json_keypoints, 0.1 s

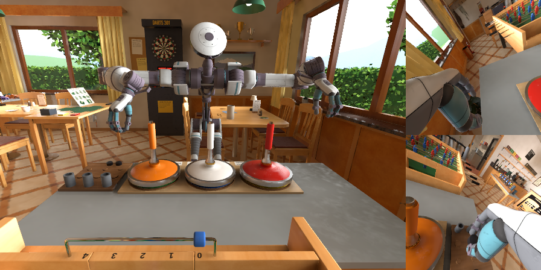R 629 -434 254, 0 0 -100, 87 -50 0, 24, tips 22 36 153, 30 80 154, 6 82 155. L 603 571 334, -1 1 -100, -94 -34 0, 50, tips 22 -23 153, 30 -93 155, 6 -94 154. Base. Camera 1563 -43 505, -96 1 -29, 1 100 1
{"right": {"points": [628.9, -433.3, 373.8, 609.6, -422.8, 253.7, 648.2, -444.9, 253.8], "thumb": [21.5, 36.0, 152.9], "index": [30.4, 79.9, 154.3], "middle": [5.5, 81.8, 154.6]}, "left": {"points": [604.3, 569.2, 453.8, 570.2, 558.6, 333.9, 636.2, 582.7, 333.6], "thumb": [21.7, -22.9, 152.9], "index": [30.0, -93.5, 154.6], "middle": [5.8, -93.7, 154.5]}, "base": [0.0, 0.0, 0.000]}

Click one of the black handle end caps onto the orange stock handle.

{"right": {"points": [644.1, -392.5, 409.8, 630.9, -386.7, 289.7, 657.4, -399.4, 289.8], "thumb": [22.5, 51.9, 148.8], "index": [29.8, 70.9, 151.9], "middle": [6.0, 74.3, 152.3]}, "left": {"points": [604.2, 569.6, 453.7, 570.1, 558.7, 333.8, 636.4, 583.0, 333.6], "thumb": [21.7, -23.1, 152.9], "index": [30.0, -93.8, 154.6], "middle": [6.2, -93.3, 154.4]}, "base": [0.1, 0.0, 0.000]}
